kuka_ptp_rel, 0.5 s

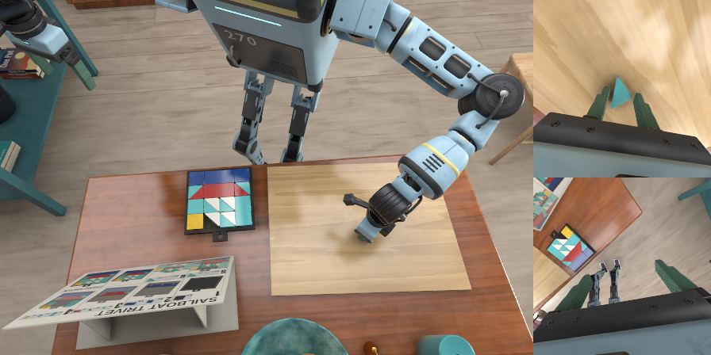R joints 137 54 -88 101 109 -107 51, 461 -294 408, 0 0 -100, 0 -100 0, 110. L joints 68 78 -72 106 73 -68 -80, 389 459 30, 0 1 -100, -94 34 0, 42. Torso joints 440. Camera 748 328 918, -40 -20 -89, -41 91 -2

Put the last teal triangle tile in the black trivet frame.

L: PTP_REL {A1 0.29, A2 0.17, A3 0.24, A4 0.42, A5 0.22, A6 -0.57, A7 0.15}
L: GRIP(25.6)
